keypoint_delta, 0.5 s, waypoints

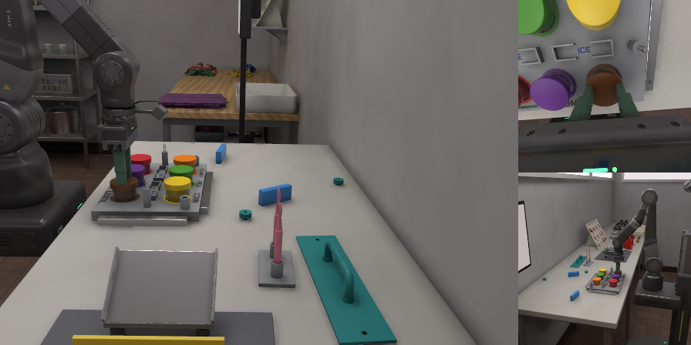R -283 333 897, 0 100 0, 5 0 -100, 34. Base. Camera 1268, 1 33 94, 100 -4 0

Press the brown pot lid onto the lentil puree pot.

R516490503498500506501500494 B500500500
